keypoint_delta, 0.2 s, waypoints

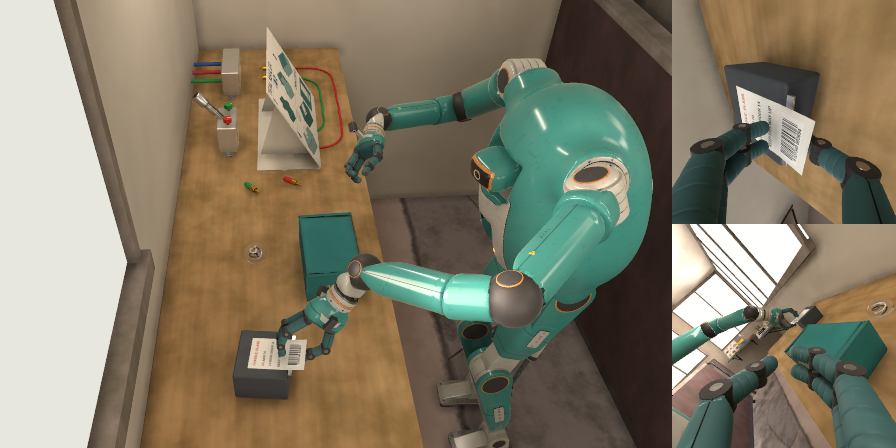R 86 953 1272, -24 7 -97, -73 64 23, 13, tips 0 -15 146, 12 15 146, -12 14 146. L -63 1046 783, -59 77 -24, 79 61 -3, 32, tips 0 25 146, 12 -24 147, -12 -24 147. Base. Camera 1129, 2 66 75, 100 -2 0

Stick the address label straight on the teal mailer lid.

R500500500504497500498503502t500500499i500500500m500500500 L501500498504502502497497504t500499500i500501500m500499500 B501500500
